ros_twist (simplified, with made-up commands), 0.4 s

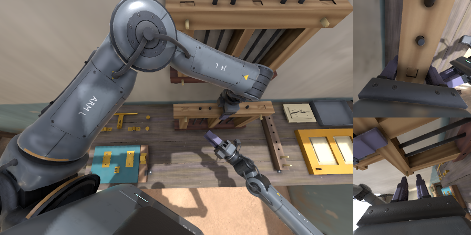R 385 -49 231, 26 97 3, -13 7 -99, 24. L 520 -55 261, 0 -1 -100, -86 -51 0, 64. Base. Camera 208 26 811, 30 16 -94, 48 -88 0

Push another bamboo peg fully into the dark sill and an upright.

right_twist: {linear: {x: 0.056, y: -0.218, z: -0.066}, angular: {x: -0.92, y: -0.13, z: -0.47}}
right_gripper: {position: 0.030}
left_twist: {linear: {x: 0.000, y: 0.000, z: 0.000}, angular: {x: 0.00, y: 0.00, z: 0.00}}
left_gripper: {position: 0.054}
cmd_vel: {linear: {x: 0.000, y: 0.000}, angular: {z: 0.000}}
